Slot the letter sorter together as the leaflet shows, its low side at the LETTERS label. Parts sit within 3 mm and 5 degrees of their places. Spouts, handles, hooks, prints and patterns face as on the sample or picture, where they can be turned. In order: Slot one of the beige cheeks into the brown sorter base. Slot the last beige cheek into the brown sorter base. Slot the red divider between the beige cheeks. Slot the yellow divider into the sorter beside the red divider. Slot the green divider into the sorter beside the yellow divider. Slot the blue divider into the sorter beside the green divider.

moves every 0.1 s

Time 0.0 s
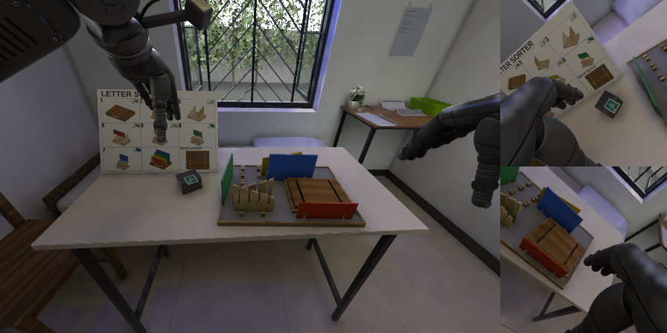C533 R573539310500600500488500599096t515488623i521606624m504606625r487607622l472604602e630536251 L461535341500600500512500401096t515512623i521394624m504394625r487393622l472396602e409524273

R499499499 L499499499
B501497500
B502490500
B505480500
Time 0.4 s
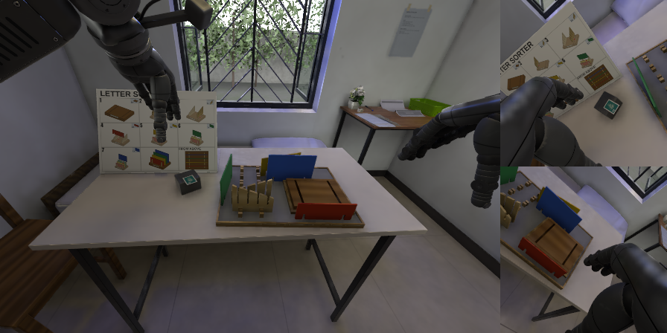C533 R574539310500600500488500599096t515488623i521606624m504606625r487607622l472604602e631536251 L461535341500600500512500401096t515512623i521394624m504394625r487393622l472396602e409524274

B507470500
B509460500
B511452501
B513445501
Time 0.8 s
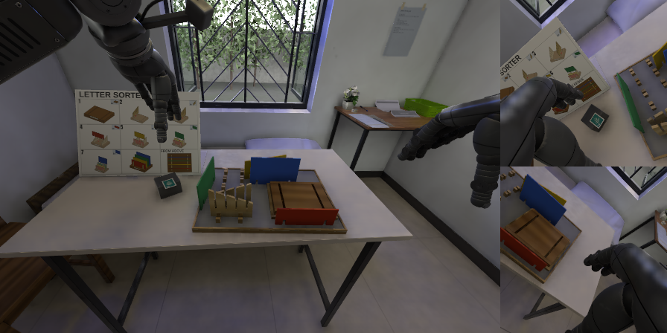C533 R574539310500600500488500599096t515488623i521606624m504606625r487607622l472604602e631536251 L461535342500600500512500401096t515512623i521394624m504394625r487393622l472396602e410524274

B514440501
R501499499 B514438500
B515436500
B515435500
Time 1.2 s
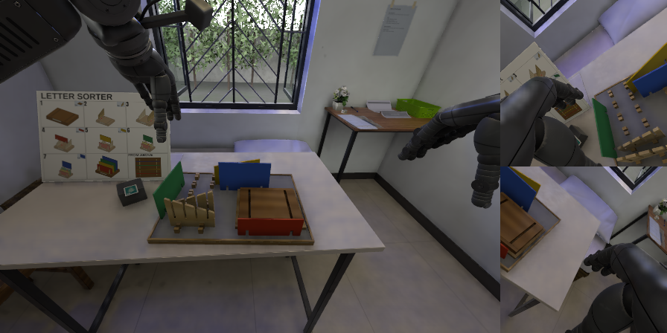C533 R574539310500600500488500599096t515488623i521606624m504606625r487607622l472604602e631536251 L461535341500600500512500401096t515512623i521394624m504394625r487393622l472396602e409524274

B515437501
B514439501
B513445500
B511452500
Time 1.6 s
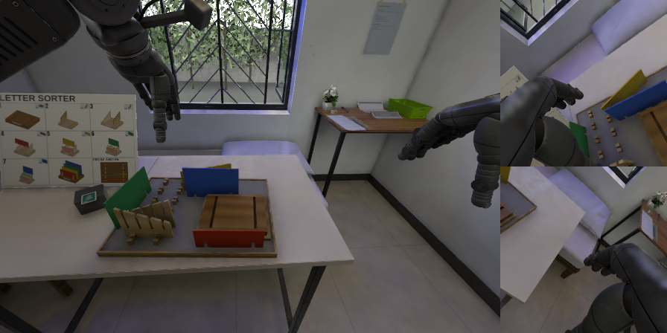C533 R573539310500600500488500599096t515488623i521606624m504606625r487607622l472604602e627536250 L461535341500600500512500401096t515512623i521394624m504394625r487393622l472396602e405524272

B509459500
B507468501
B505478500
B503488500
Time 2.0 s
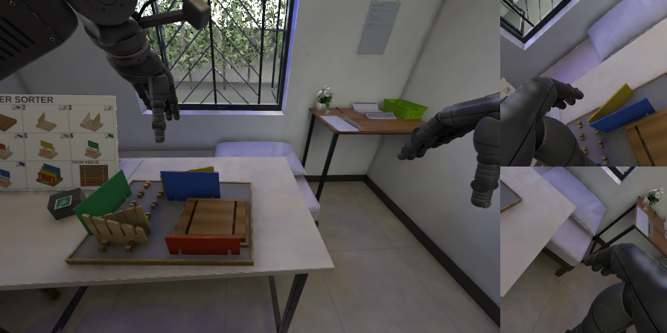C533 R573539310500600500488500599096t515488623i521606624m504606625r487607622l472604602e628536251 L460535341500600500512500401096t515512623i521394624m504394625r487393622l472396602e407524273

hold
hold
hold
hold
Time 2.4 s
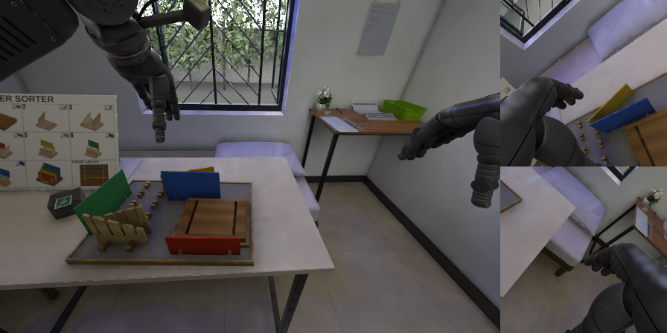C533 R573539310500600500488500599096t515488623i521606624m504606625r487607622l472604602e631536251 L461535341500600500512500401096t515512623i521394624m504394625r487393622l472396602e409524273

hold
hold
hold
hold
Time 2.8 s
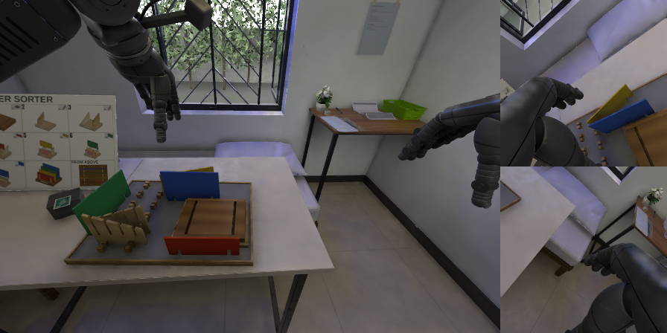C533 R574539310500600500488500599096t515488623i521606624m504606625r487607622l472604602e630536251 L461535341500600500512500401096t515512623i521394624m504394625r487393622l472396602e409524273

hold
Lr500502500
R500499499 Li501500500m501500500r500520501l501508504
Li502500500r501552487l503537506
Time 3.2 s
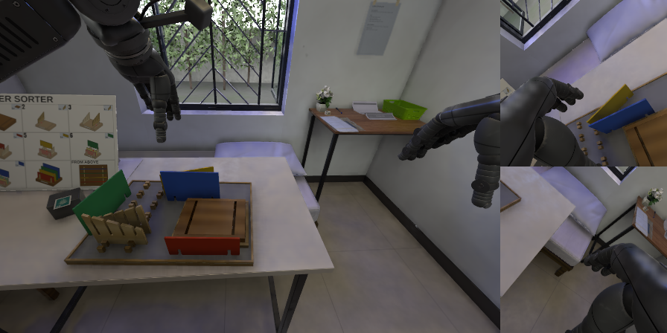C533 R574539310500600500488500599096t515488623i521606624m504606625r487607622l472604602e630536251 L461535341500600500512500401096t515512623i522395624m504394625r488406623l472400605e409524273

Li502500500m502500500r502563458l507561486
Lr502543447l506555457
Lr502515460l505527453
Lr501501486
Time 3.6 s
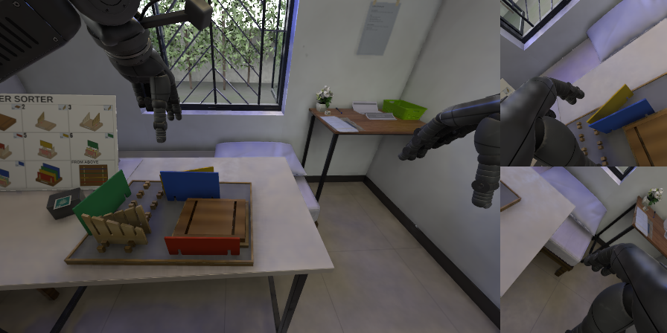C533 R574539310500600500488500599096t515488623i521606624m504606625r487607622l472604602e630536251 L461535341500600500512500401096t515512623i523394624m506394625r490460572l479462570e409524273

Lr500500498l500499493
L498500499t500498501i501506501m500503500r500500497l500499497
L494506497t500492501i501511501m500508500l500500498
L488514496500501500500t500489501i500514501m500512500
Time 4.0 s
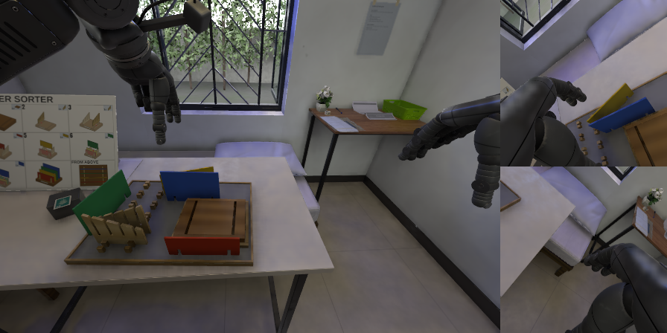C533 R574539310500600500488500599096t515488623i521606624m504606625r487607622l472604602e630536251 L460537341500600500512500401091t515507624i524403625m506399625r490460567l479461560e408524273

L481523494t500488501i500512500m500512500
L477529493500502500500t500488500i500511500m500512500
L475532492500502500500t500488500i500511500m500512500
L475532492500503500500t500488500i500512500m500512500
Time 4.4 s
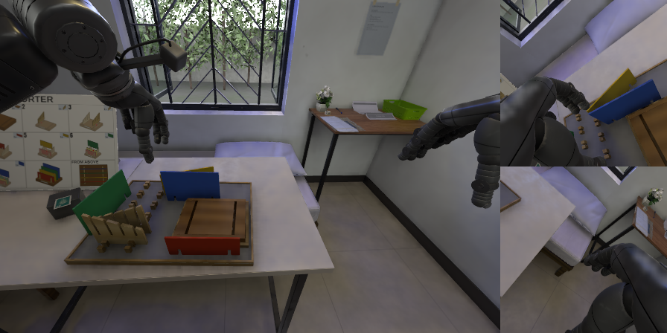C533 R574539310500600500488500599096t515488623i521606624m504606625r487607622l472604602e630536251 L453546339500600500510500401065t515494624i524416626m506413625r490460566l479461559e399532270

L475532492t500488500i500512500m500512500
L475532492500502500500t500489500i500512500m500512500e474519483
L475532492500502499500t500490500i500513500m500512500
L475532491500502499500t500491500i500511500m500512500
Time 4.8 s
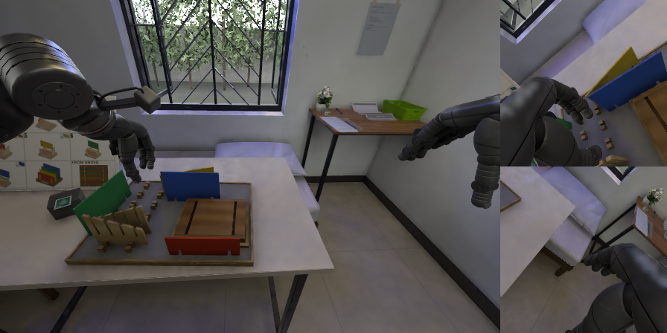C533 R574539310500600500488500599096t515488623i521606624m504606625r487607622l472604602e631537251 L443559337500600500507500400036t515481625i524431626m506428625r490460566l479461559e388540264

L475532492500502500500t500490500i500506500m500511500
L475532492500502500500t500490500i500504500m500505500
L476531493500502500500t500498499i500503499m500502499
L477529492500502500500t501490497i499507498m500506498r500499498l500500499
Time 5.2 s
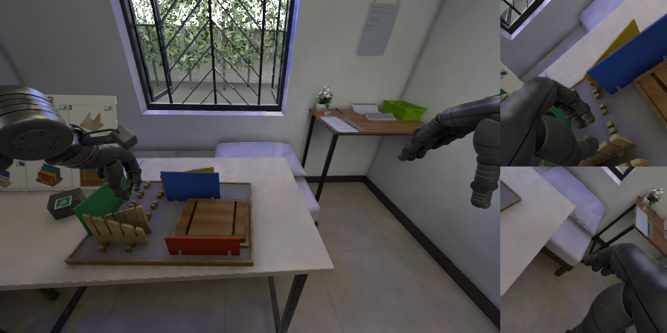C533 R574539310500600500488500599096t515488623i521606624m504606625r487607622l472604602e631537251 L434572334500600500505500400017t515470624i524439626m506437625r490460566l479461559e380548257

L481524494t500497500i500500499m500502500r500499500l501500500
L486518495500501500500t500493498i499502499m500503499r500500499l500500499
L493510497t501489497i499504499m500504498r500500497l501499498
L497503498t500501501i500498501m500499501r500500501l500500501
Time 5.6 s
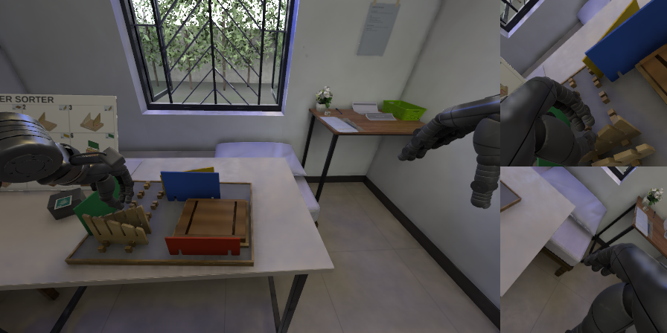C533 R574539310500600500488500599096t515488623i521606624m504606625r487607622l472604602e631537251 L428580332500600500503500400006t516463622i523443624m506441624r490460565l479461558e377552252

Lt500498500i500499500m500501500r500500499l501500500
Lt499508503i501495502m500496502r500500502l500500502
hold
Li501498501
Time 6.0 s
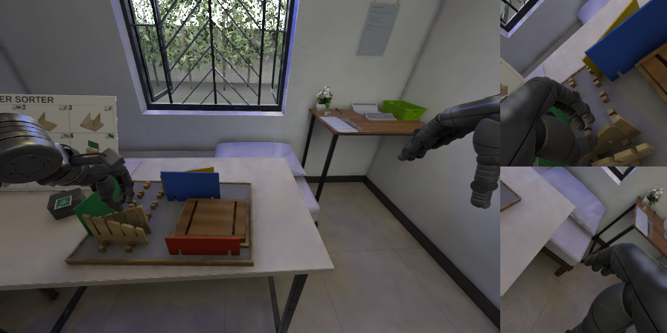C533 R574539310500600500488500599096t515488623i521606624m504606625r487607622l472604602e631537251 L428580332500600500503500400013t515467624i524439626m506439625r490460566l479461560e376553252

hold
L500497499
hold
hold
hold
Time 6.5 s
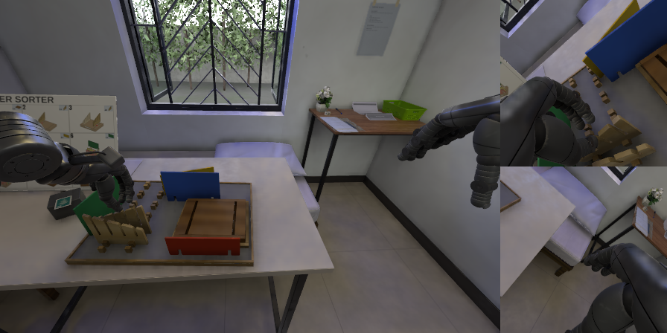C533 R574539310500600500488500599096t515488623i521606624m504606625r487607622l472604602e631537251 L428580332500600500503500400014t515468625i524439626m506439625r490460566l479461560e376552252

L500502497503500500500
L500504496505500500500
L500507496505501500500
L500508497504501500500
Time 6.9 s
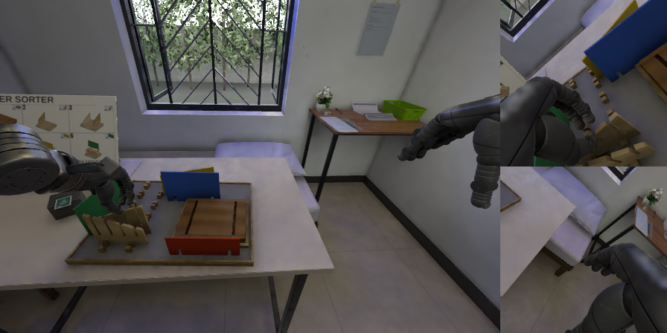C533 R574539310500600500488500599096t515488623i521606624m504606625r487607622l472604602e631537251 L428582332500600505502505400014t515468625i524439626m506439625r490460566l479461560e375554250

L500510498
L500510498
L500507499
hold
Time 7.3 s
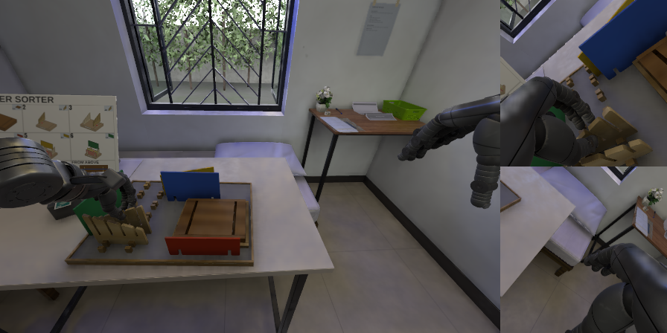C533 R574539310500600500488500599096t515488623i521606624m504606625r487607622l472604602e631537251 L428586331500600506502506400014t515468625i524439626m506439625r490460566l479461560e374556248

hold
hold
Lt500493500i500506500m500505500
hold
Li500506500m500505500
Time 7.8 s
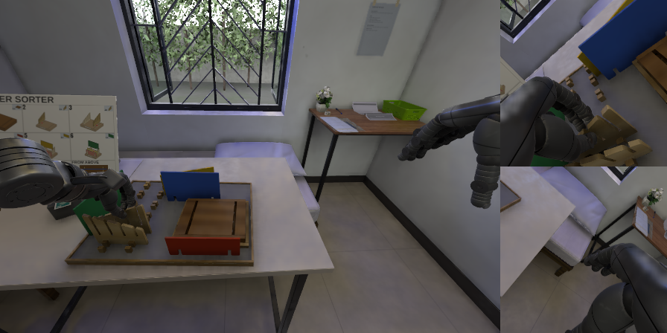C533 R574539310500600500488500599096t515488623i521606624m504606625r487607622l472604602e631537251 L429586331500600506502506400005t515463625i524443626m506443625r490460566l479461560e374556248

Lt500494500i500506500m500505500
Lt500499500i499501500m500505500
Lt500493497i499504498m500502498l500500499
Lt501486495i498506497m500504497r500500497l500500497
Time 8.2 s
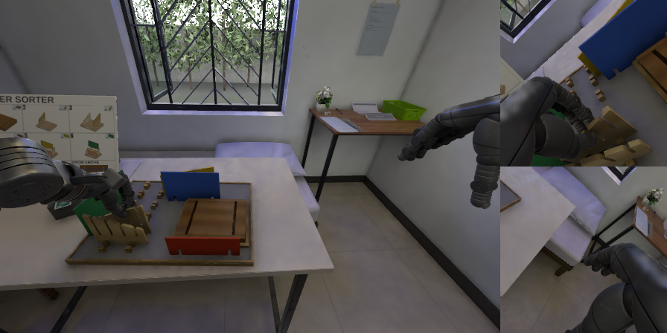C533 R574539310500600500488500599096t515488623i521606624m504606625r487607622l472604602e631537251 L429586331500600506502506400002t515462625i524445626m506445626r490460566l479461559e374556248

Lt502480492i498508496m500506496
Lt502482493r500500497l501500497
L500497499i498509496m499508496r500500497l501499498
L499491499i498510497r500500497l501499498e500494500
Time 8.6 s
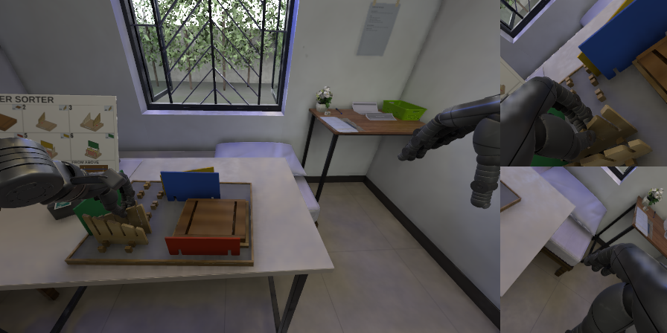C533 R574539310500600500488500599096t515488623i521606624m504606625r487607622l472604602e631537251 L429585331500600506502506400001t515460624i524445625m506444625r490460562l479460556e374556248

L499484499r500500497l500500498
L500477499r500500497l500500498
L500475499
L500482499r500499497l500499498
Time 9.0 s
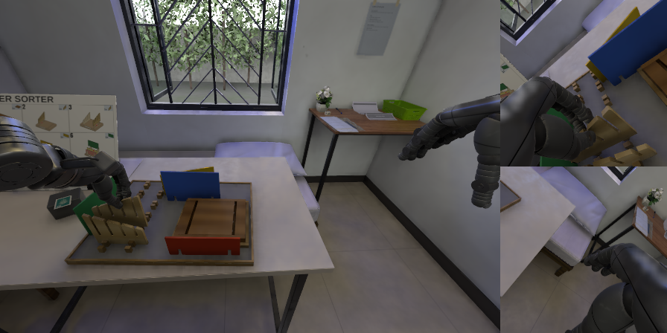C533 R574539310500600500488500599096t515488623i521606624m504606625r487607622l472604602e631537251 L428577331500600506502506400001t515461624i524446626m506445625r491460559l479460553e375552249

L500491499
L500498499
Lr499499499l500499499
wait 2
L503494501499497500500r500498499l500500499
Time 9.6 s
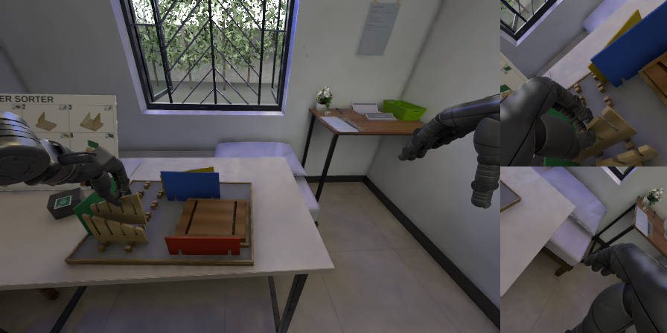C533 R574539310500600500488500599096t515488623i521606624m504606625r487607622l472604602e631537251 L428576331500600506502506400001t515461624i524446626m506445625r490458557l478458551e375552249

L507489503498493500500
L513481506498488500500
L517476508497485500500
L520471509496482500500
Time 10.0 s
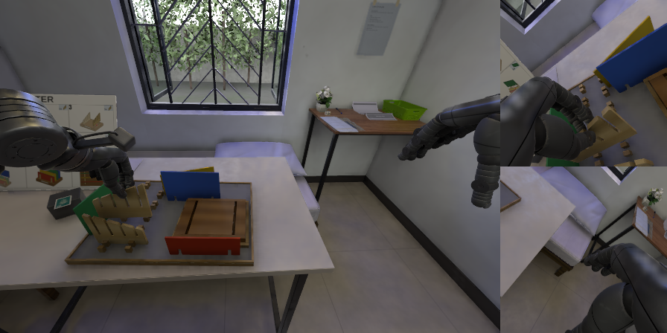C533 R574539310500600500488500599096t515488623i521606624m504606625r487607622l472604602e631536251 L432572333500600504513504401001t515461624i524446626m506445625r490457556l478458551e381548257

L521470510496481500500e533473532
L522469510496480500500e537471531
L522469510495480500500e539471528
L522468511495480500500e542469525
